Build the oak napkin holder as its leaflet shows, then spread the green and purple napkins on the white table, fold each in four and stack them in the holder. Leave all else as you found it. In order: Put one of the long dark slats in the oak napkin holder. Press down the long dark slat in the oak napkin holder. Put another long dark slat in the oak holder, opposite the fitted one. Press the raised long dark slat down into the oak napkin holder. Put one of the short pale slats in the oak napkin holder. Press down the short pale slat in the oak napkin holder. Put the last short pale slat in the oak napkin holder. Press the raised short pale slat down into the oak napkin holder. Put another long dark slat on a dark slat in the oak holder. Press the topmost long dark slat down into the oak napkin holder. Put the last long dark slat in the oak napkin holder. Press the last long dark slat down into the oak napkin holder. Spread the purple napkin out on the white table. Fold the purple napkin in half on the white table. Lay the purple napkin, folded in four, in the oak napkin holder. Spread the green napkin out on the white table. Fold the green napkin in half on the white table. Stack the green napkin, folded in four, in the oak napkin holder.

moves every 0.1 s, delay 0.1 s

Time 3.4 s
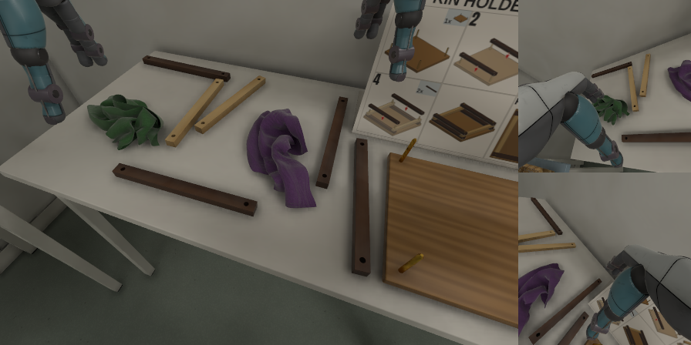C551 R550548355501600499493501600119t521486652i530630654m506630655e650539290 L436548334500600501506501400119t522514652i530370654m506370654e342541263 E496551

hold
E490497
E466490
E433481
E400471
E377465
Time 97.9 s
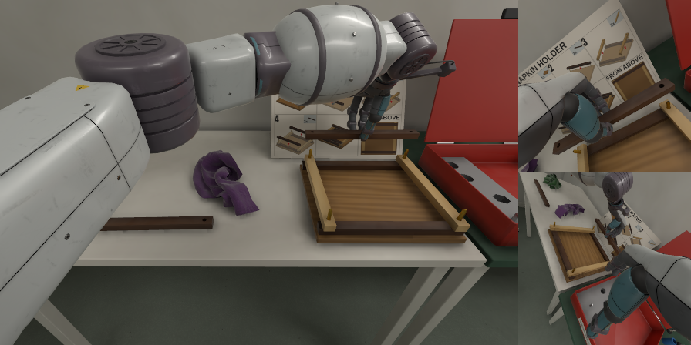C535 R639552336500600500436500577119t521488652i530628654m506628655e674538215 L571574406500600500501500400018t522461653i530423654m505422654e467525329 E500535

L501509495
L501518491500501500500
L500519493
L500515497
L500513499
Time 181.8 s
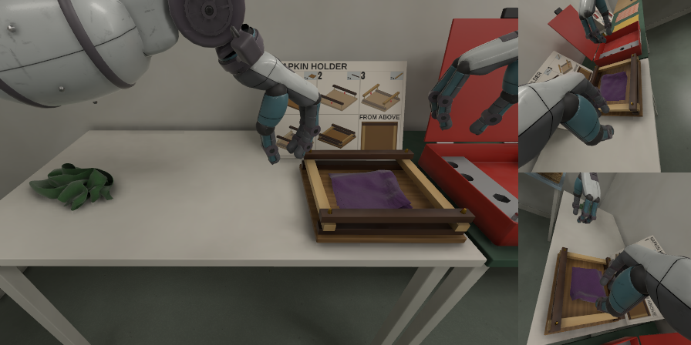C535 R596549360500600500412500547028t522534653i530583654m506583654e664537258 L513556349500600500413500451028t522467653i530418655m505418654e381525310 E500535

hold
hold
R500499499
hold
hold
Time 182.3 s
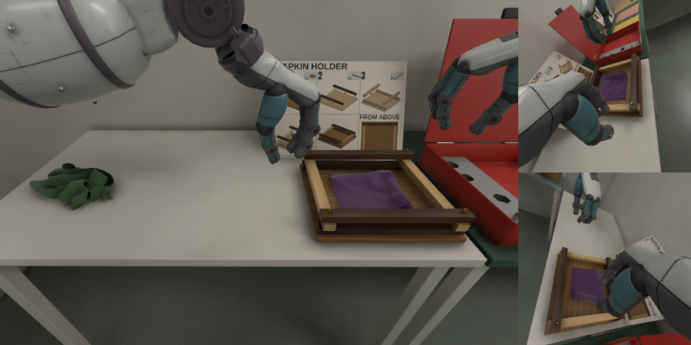C535 R596549360500600500412500547028t522534653i530583654m506583654e664537258 L513556349500600500413500451028t522467653i530418655m505418654e382525310 E500535

hold
R491501500499505502500 L492502503500499500500t500499500i500502500m500501500
R482501499499511504500 L483505506500497500500i500501500m501500500
R473501498498514505500 L475506508500496500500t500494499i500504499m500502500
R469501497498516506500 L470507509500495500500t500498500i500501500
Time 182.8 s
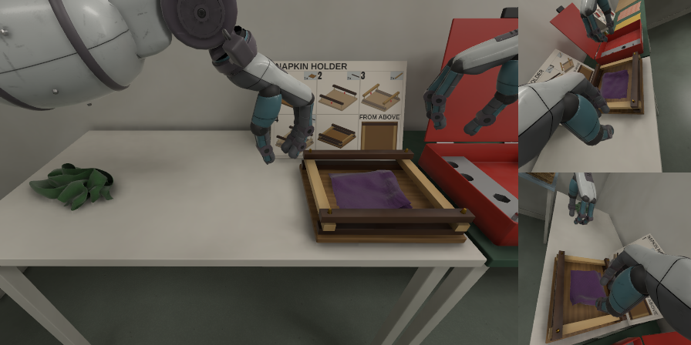C535 R592549360497600499416498554028t522534653i530583654m506583654e664538257 L509557350500600500414500449027t522466653i530419655m506418654e379526308 E500535

R467502498499517506500e502498496 L468508510500495500500t500496499i500503499e479504483
R468502498499518506500e501497496 L467509511500495500500t500502501i500499501e477505482
R468501497498518507500e500498499 L466508511500494500500t500499500i500501500m500501500e479505482
R467502497498518507500 L466509511500494500500t500493499i500505499m500503499e480506482
R467502498499517507500 L466508511500495500500t500501500i500499500m501500500e480505481
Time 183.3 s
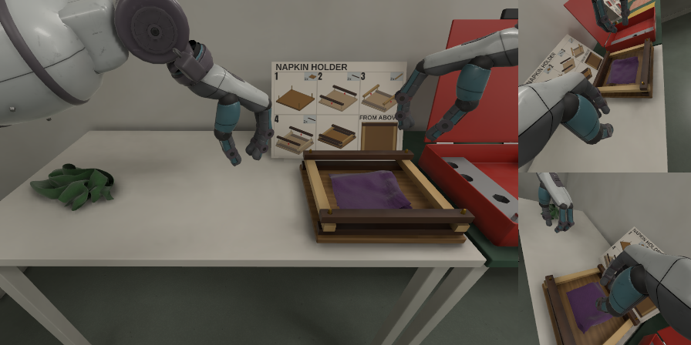C535 R574550359486599498438492578028t522534653i530583654m506583654e665538256 L492562356500600500420500441023t522464653i530421655m506420654e367530299 E500535

R468502498499517507500 L466508511500495501500m500499500
R468501497499518507500 L466508511500494501500
R467502497498518507500 L467509511500494500500
R467502497498517507500 L466508511500494500500
R467502497498518507500 L466508512500495500500e485503482
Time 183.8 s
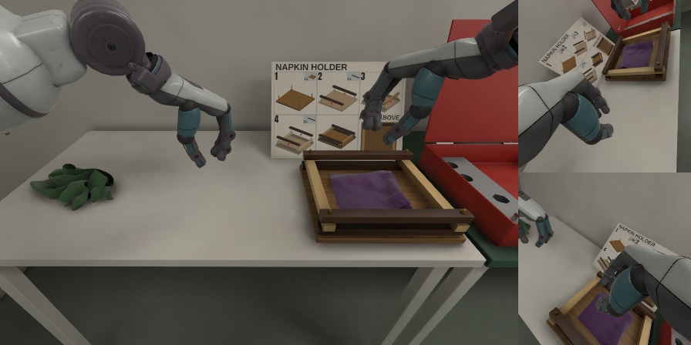C535 R556551358473596502468489594028t522534653i530583654m506583654e663537261 L474567362500600500426500432024t522464653i530420655m506420654e357534290 E500535

R467502497498518507500e489496520 L466509512500495500500e485502482
R467502497498518506500e486495525 L466508511500494500500
R467501497499517506500e484495527 L466508510500494501500
R466502497499517506500 L466508511500495501500
R466503497498518507500 L466509512500495500500
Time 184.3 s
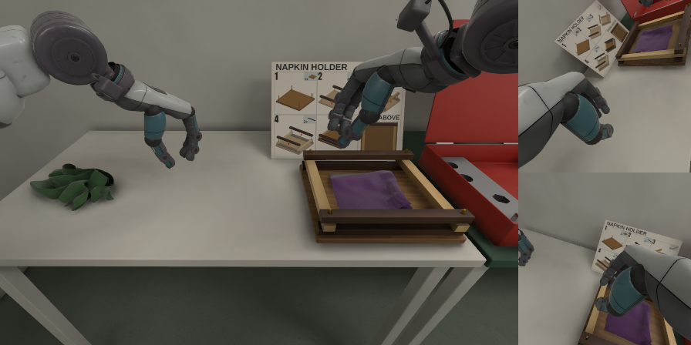C535 R537552356464593509502491600028t522534653i530583654m506583654e656536273 L455571368500600500434500425024t522464653i530420655m506420654e350536280 E500535

R464504497498518507500 L467509511500494500500
R458507497498517507500 L466509511500494500500
R452509498499516508500e460499545 L466508511501494500500e491501485
R449513500500514508500e456502544 L466508511501494500500e491500486
R447516501501511508500e454507542 L466508511500495501500e493501488
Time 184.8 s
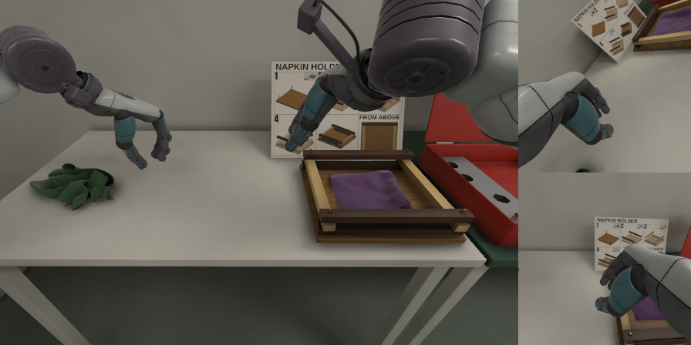C535 R516554355456587520535496594028t522534653i530583654m506583654e640535294 L437576374500600500442500418024t522464653i530420655m506420654e344538272 E500535

R448520501501507508500e454512537 L467509511500495501500
R449521502502505507500e456516533 L467508512500494500500
R449522503503503507500e456519529 L466509511500494500500
R449522504503501507500e458521524 L466508511501495500500
R450523504503500507500e461522520 L468508510501495500500
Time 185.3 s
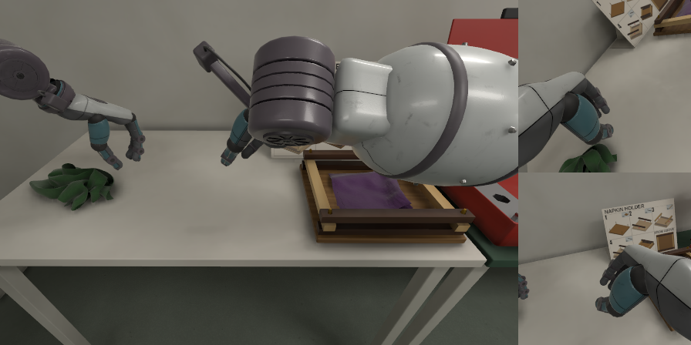C535 R484565357446579529548500588028t522534653i530583654m506583654e611544316 L417581381500600499452500412024t522464653i530420655m506420654e341540265 E500535

R451524504504500507500e460523518 L470507509500495501500
R451524504504500507500e459524516 L475506508500496501500
R452523504504500507500e460524513 L481505507500497500500
R458520503503500506500e465521509 L489502504501498500500
R467515503503500505500e472517506
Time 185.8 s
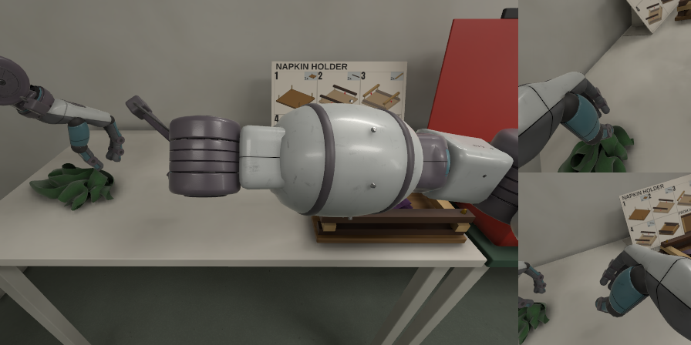C535 R460577359438571534548500588028t522534653i530583654m506583654e593554323 L404584385500600499458499409024t522464653i530420655m506420654e340541263 E500535

R482509502
hold
L500500500
hold
hold
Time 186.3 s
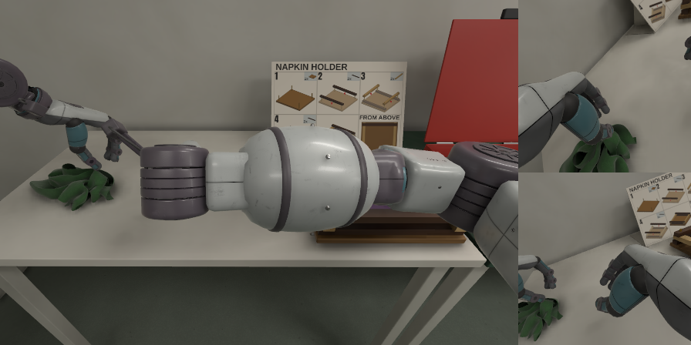C535 R450581360435567535548500588028t522534653i530583654m506583654e585559325 L403584386500600500459500409024t522464653i530420655m506420654e339541262 E500535

hold
L501509500
L502517500
L502520500499499500500
R499500500 L501518500
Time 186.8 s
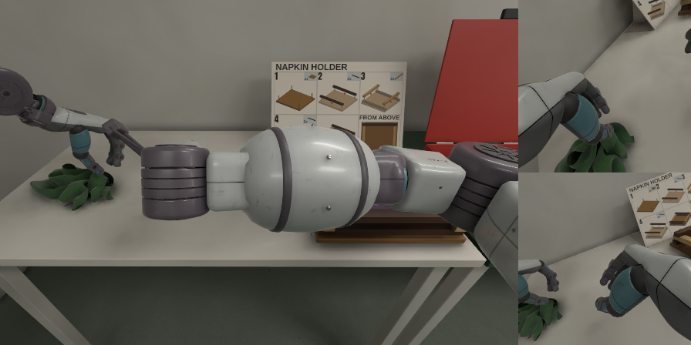C535 R450581360435567535548500588028t522534653i530583654m506583654e585559325 L403590386500600500459500409024t522464653i530420655m506420654e339542262 E500535

L501517500500500500500
L500514499
L500508500
hold
hold
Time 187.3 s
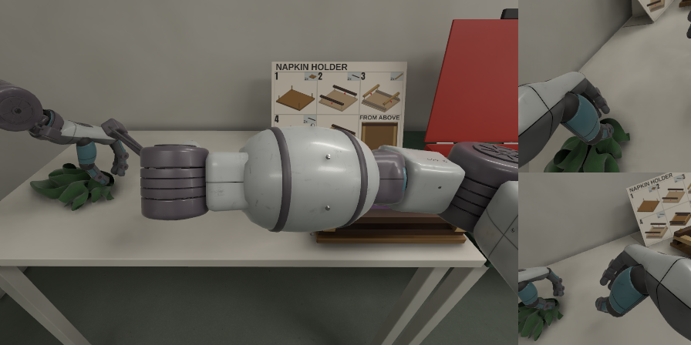C535 R450581360435567535548500588028t522534653i530583654m506583654e585559325 L403596386500600500459500409024t522464653i530420655m506420654e339544262 E500535

hold
R493504504 Lt500498500i500503500m500503500
R484509509 L499500500t500496500i500505500m500504500
R477514513e480505504 Li500505500m500504500
R475515514e477504504 L500501500t500497500i500505500m500504500
R478512513e479505503 L500500500t500497500i500505500m500504500
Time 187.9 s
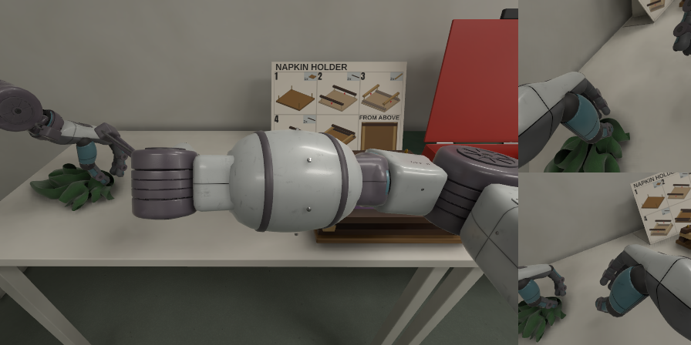C535 R444584363435567535547500588028t522534653i530583654m506583654e580561326 L403596386500600500459500409017t522461653i530424655m506423654e339544262 E500535

R483509510e483506502 Li500505500m500504500
R491505505e491503501 Lt499497500i500505500m500504500
R497502501 L501500500t499497501i500506500m500504501
R500500500 Lt500497501i500506500m500505501
L500500500t500496500i500506500m500505500
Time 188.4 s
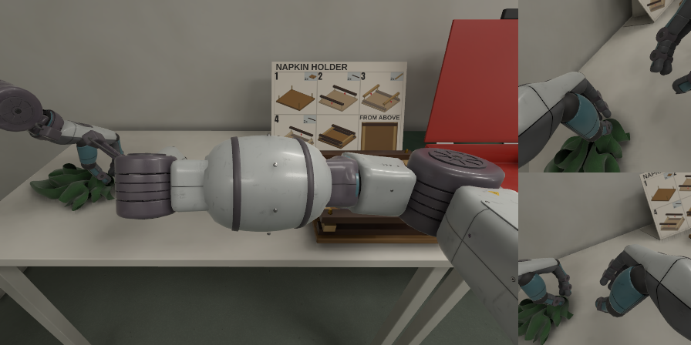C535 R437589368435567535548500588028t522534653i530583654m506583654e573563327 L403596386500600500459500409007t521458653i530431655m506429654e339544262 E500535

L499499500t500494499i500506499m500506499
L499498500t500494499i500505499m500506499
L500492500t500495500m500505500
L500485500t500499500i500502499m500501500
L500478500t501491498i499507498m501502499e500492501
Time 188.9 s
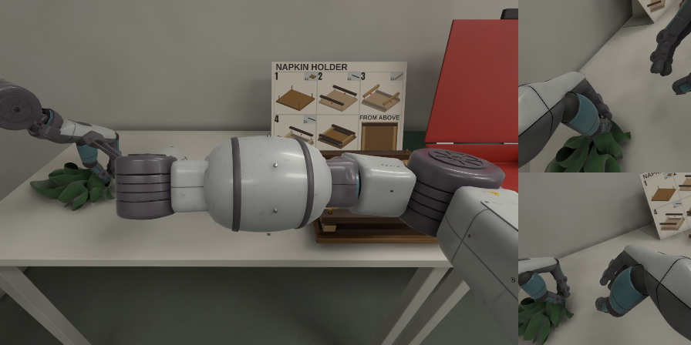C535 R437589368435567535548500588028t522534653i530583654m506583654e573563327 L403594386500600500459500409000t521454654i530436655m505436655e339544262 E500535

L500474500t502484495i499512496m501505497e501490503
L500473500t502480494i499515495m501507497e501491502
L500477500t502481493
L500486500t502480493
hold
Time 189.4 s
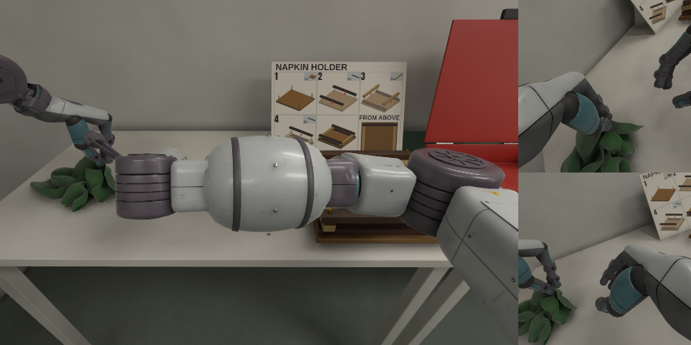C535 R437589368435567535548500588028t522534653i530583654m506583654e573563327 L403582386500600500459500409000t521454654i530438655m506438655e340540263 E500535

hold
hold
hold
hold
hold
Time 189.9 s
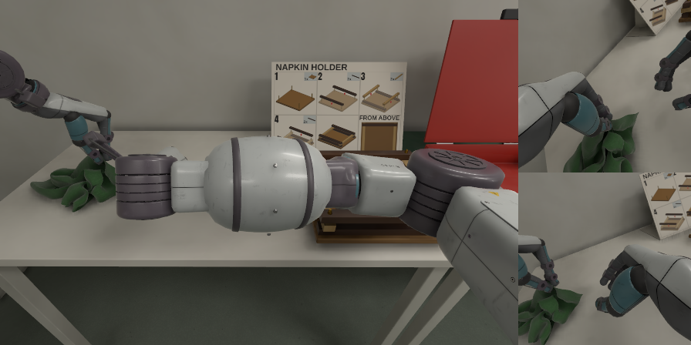C535 R437589368435567535548500588028t522534653i530583654m506583654e573563327 L403580386500600500459500409000t521454654i531439655m506438655e340540263 E500535

hold
hold
hold
hold
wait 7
Re501487503
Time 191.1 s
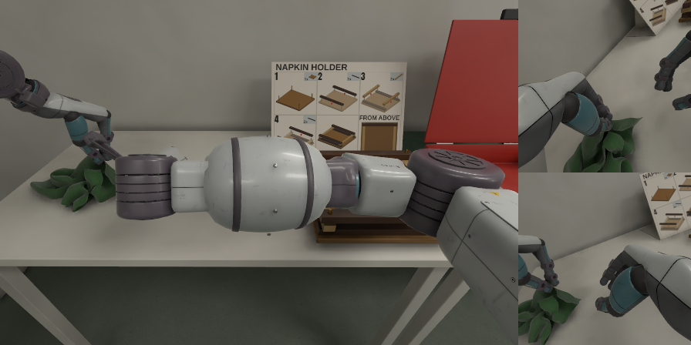C535 R437589368435567535548500588028t522534653i530583654m506583654e573563327 L403580386500600500459500409000t521454654i531439655m506438655e340540263 E500535

Re501476504
Re500469504
R499499499e499468504
R500500499e499472503
R500500500e499484501
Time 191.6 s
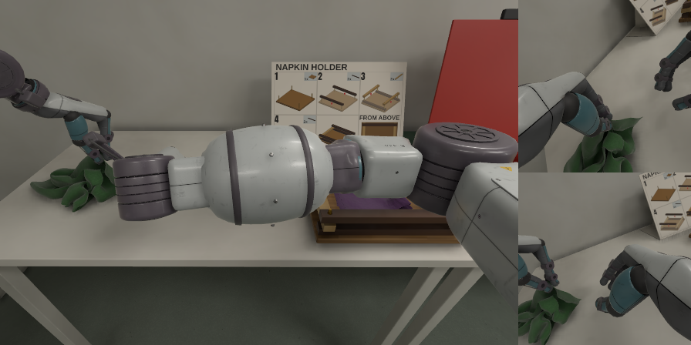C535 R437589368435567536548500588028t522534653i530583654m506583654e573551329 L403580386500600500459500409000t521454654i531439655m506438655e340540263 E500535

Re500495500
hold
hold
hold
R488506504500499500500
R476513508500498500500e481526501
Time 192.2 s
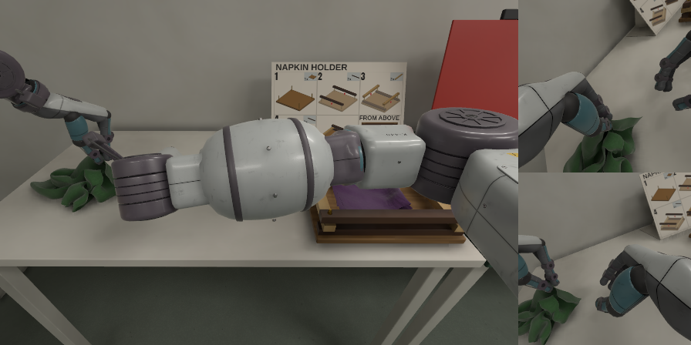C535 R437589368435567535548500588028t522534653i530583654m506583654e572547329 L403581386500600500459500409000t521454654i531439655m506438655e340540263 E500535

R469517511500498500500e475531500
R469517512500498500500e474519500
R474510510e477506501
R480505508e481504501
R483501508e484502500
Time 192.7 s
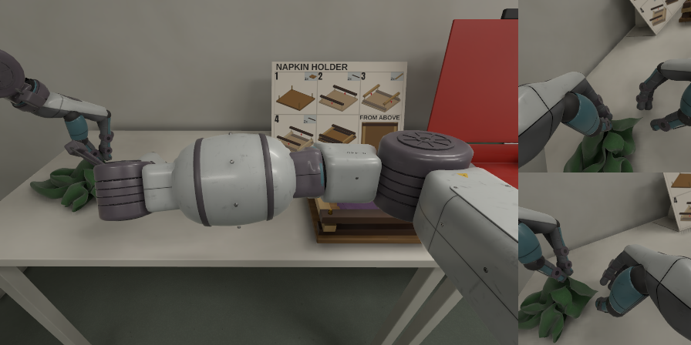C535 R422596373434567533544500590028t522534653i530583654m506583654e560556329 L403580386500600500459500409000t521454654i531439655m506438655e340540263 E500535

R485500508e486501500
R491500504e492500500
hold
hold
hold
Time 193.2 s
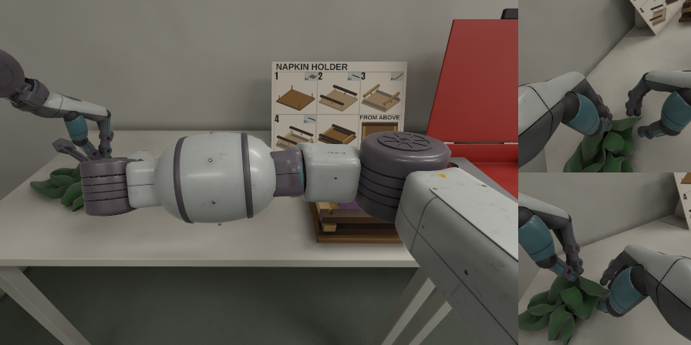C535 R416596376434567533544500590028t522534653i530583654m506583654e554557330 L403580386500600500459500409000t521454654i531439655m506438655e340540263 E500535

R499501501t500502500i500499500m500498500
Rt500506500i500496500m500495500
R499500501m500495500
R499499500t500505500i500496500m500495500
R499499500t500505500i500496500m500495500
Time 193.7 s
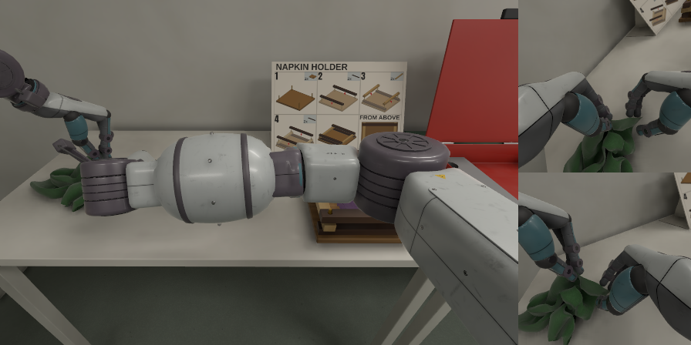C535 R416596376434567533545500590020t522538653i530580654m506579655e554557330 L403580386500600500459500409000t521454654i531439655m506438655e340540263 E500535

R498500500t500505500i500496500m500495500
Rt500505500i500496500m500495500
R499501501t499505500i500496500m500495500
R499500501t499505500i500496500m500495500
Rt500505500i500495500m500495500
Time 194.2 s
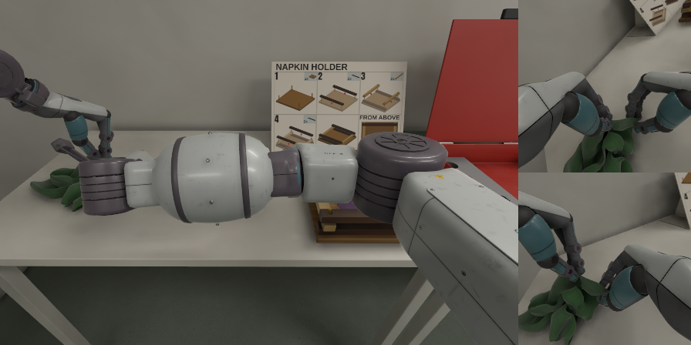C535 R415596376434567533545500590005t521546654i530573654m506571655e553557330 L403580386500600500459500409000t521454654i531439655m506438655e340540263 E500535

R498500500t500505500i500495500m500495500
Rt500505500i500495500m500495500
R499499500t500506500i500495500m500494500
R500498501i500494499
R500497500t500503499i500492499m500495499
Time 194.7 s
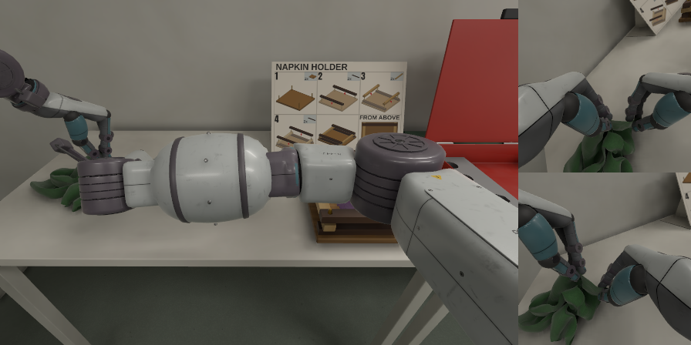C535 R415596376434567533545500590000t521549655i530569655m506565656e552557330 L403580386500600500459500409000t521454654i531439655m506438655e340540263 E500535

R500497500
R500496500t501512496i499493497m501495497
R500497500t502520494i499491496m501494497
R500498500t503525492i499488495m501493496
hold
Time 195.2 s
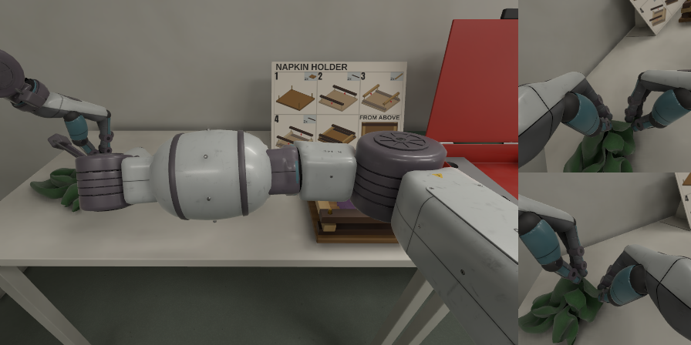C535 R414594377434567533545500590000t520549655i530566655m506563655e552556330 L403580386500600500459500409000t521454654i531439655m506438655e340540263 E500535

hold
hold
R505486499501496499500e511486502 L503488499499500498500
R511470499503491497500e521473503 L506475498498500495500
R517455499504487495500e530465502 L509463497498499494500
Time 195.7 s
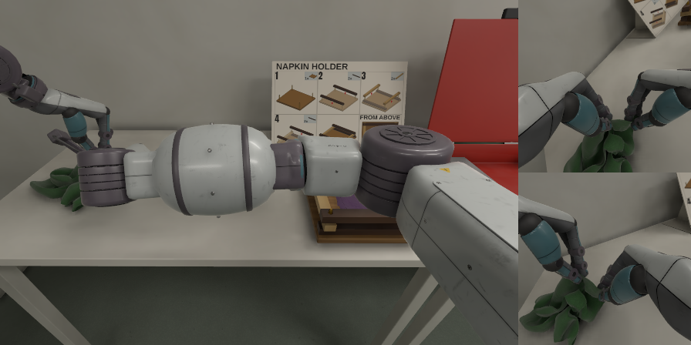C535 R416590376433567531541498591000t520550655i530567656m506563655e554554330 L404577385502600499459500409000t521454654i531439655m506438655e340539263 E500535

R519449498504485494500e534462500 L510459496497499493500
R519445498504484494500e535459497 L510457496497499492500
R518446499505484493500e534459495 L510458496497499492500
R518446499505483493500e532459493 L510457496497499491500
R518446499504483494500e531461491 L511460495496500491500
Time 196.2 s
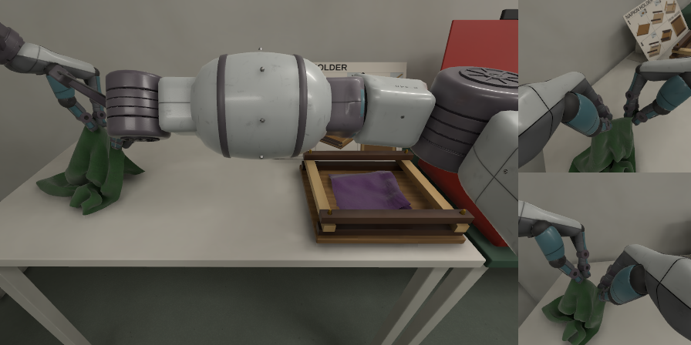C535 R425563375435573519513486598000t520550654i530567656m506563655e571534329 L410555383516598494461501408000t521454654i531439654m506438655e341534266 E500535

R519445499505483494500e530462489 L512459495496500491500
R519446499505483493500e526462488 L513460495496499492500
R518448499505483493500e523465487 L513462495496499492500e503494504
R516449500505482494500e519468487 L514463494497499491500e505490508
R516453500504482493500 L514467495496499491500e504492507
